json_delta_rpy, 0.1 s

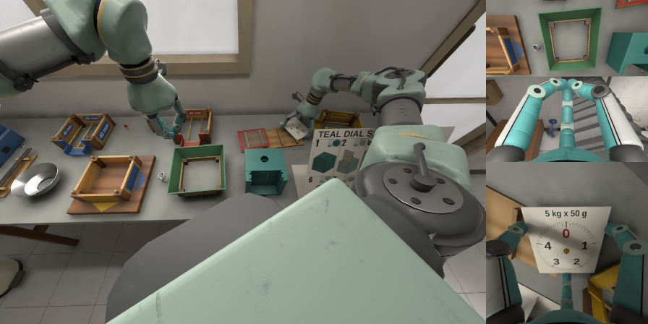R 467 -576 27, 6 17 -98, -45 -88 -18, 123, tips 0 -72 147, 60 35 147, -57 32 148. L 450 -39 304, 0 0 -100, 0 -100 0, 0, tips 0 8 147, 6 -3 147, -7 -3 147. Base. Camera 87 -40 632, 47 -28 -84, -51 -86 0

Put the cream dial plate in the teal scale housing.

{"right": {"position": {"x": 0.9, "y": 4.7, "z": 3.3}, "rotation": {"roll": 0.0, "pitch": 0.0, "yaw": 0.6}, "grip": 0.76}}
